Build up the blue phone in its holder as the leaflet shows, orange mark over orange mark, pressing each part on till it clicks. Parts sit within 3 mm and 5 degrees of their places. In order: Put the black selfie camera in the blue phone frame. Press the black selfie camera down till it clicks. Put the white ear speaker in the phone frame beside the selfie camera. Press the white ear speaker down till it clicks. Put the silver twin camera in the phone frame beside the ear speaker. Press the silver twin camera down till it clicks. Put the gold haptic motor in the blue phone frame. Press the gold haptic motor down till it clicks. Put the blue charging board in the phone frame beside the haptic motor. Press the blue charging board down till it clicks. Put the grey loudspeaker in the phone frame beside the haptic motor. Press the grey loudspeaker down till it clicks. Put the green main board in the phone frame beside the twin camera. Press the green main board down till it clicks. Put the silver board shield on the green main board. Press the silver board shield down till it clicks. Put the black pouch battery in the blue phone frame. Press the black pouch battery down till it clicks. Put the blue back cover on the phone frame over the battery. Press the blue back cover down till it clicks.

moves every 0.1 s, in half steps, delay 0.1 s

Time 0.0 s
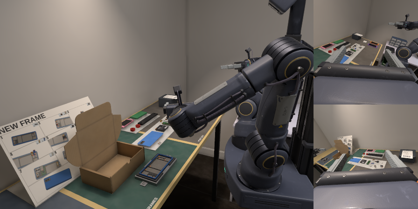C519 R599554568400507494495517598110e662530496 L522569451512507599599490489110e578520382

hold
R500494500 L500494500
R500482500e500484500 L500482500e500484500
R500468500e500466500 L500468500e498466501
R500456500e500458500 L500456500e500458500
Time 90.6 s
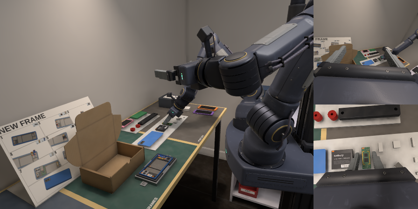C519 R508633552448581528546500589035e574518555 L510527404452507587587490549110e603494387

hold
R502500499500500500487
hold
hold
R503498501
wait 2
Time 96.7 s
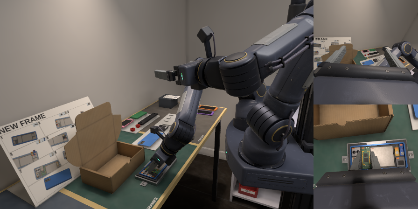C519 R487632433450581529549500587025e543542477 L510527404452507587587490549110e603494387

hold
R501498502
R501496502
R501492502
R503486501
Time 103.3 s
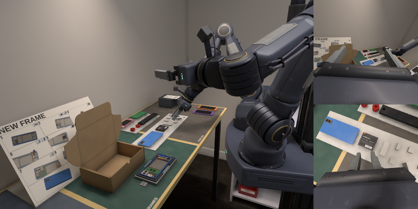C519 R519620539442581498497500600027e597508556 L510527404452507587587490549110e603494387

R534520610500484500500
R532524607500484500500
R529524586500488500500
R520520555500492500500
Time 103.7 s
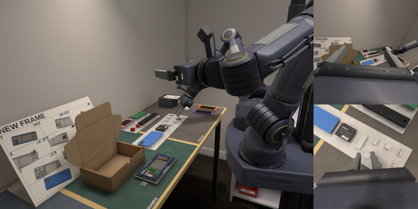C519 R526625562442581491484500599027e608515567 L510527404452507587587490549110e603494387

R510514531
R504510513
R501504502500500500500
hold
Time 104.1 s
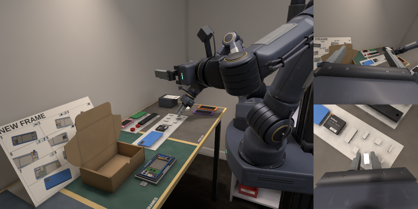C519 R528628568442581489481500598027e609518570 L510527404452507587587490549110e603494387

hold
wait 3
R501500497
hold
hold
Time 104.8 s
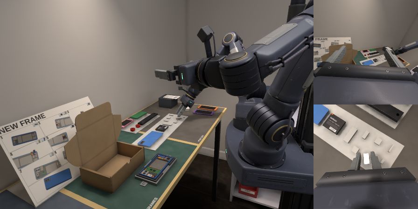C519 R528628567442581489482500598027e609518570 L510527404452507587587490549110e603494387

hold
R500508500
R500518500
R502520499
R502518499
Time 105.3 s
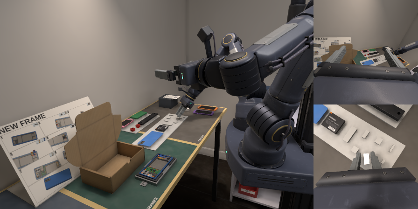C519 R528630567442581489482500598027e608521572 L510527404452507587587490549110e603494387

R503512501
R502508499
R502504499
hold
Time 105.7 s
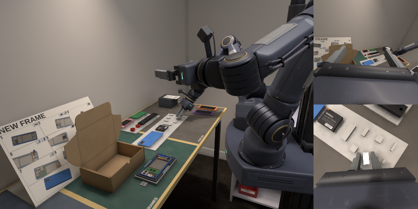C519 R528633567442581489482500598027e608523573 L510527404452507587587490549110e603494387

hold
R502500499500500500487
hold
hold
hold
